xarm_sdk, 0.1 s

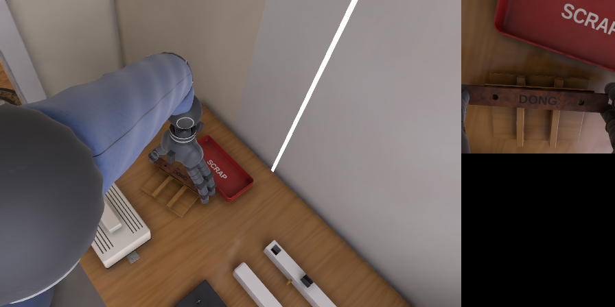R 772 -35 30, 0 0 -100, 64 -77 0, 152, tips 0 -95 174, 15 95 175, -15 94 175. Base. Camera 655 -484 784, 29 52 -80, 94 -29 15
arm.set_servo_cartesian([771.7, -35.0, 29.8, -179.8, -0.2, 39.8])
arm.set_gripper_position(850)
arm.move_thumb(0.0, -95.5, 174.2)
arm.move_index(15.2, 94.6, 175.2)
arm.move_middle(-15.2, 94.5, 175.3)
base.move(0.0, 0.0, 0.0)

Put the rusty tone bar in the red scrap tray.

arm.set_servo_cartesian([778.4, -33.2, 59.5, -179.7, -0.2, 38.8])
arm.move_thumb(0.0, -83.8, 178.7)
arm.move_index(15.2, 85.4, 178.9)
arm.move_middle(-15.2, 85.3, 179.0)
base.move(0.0, 0.1, 0.0)
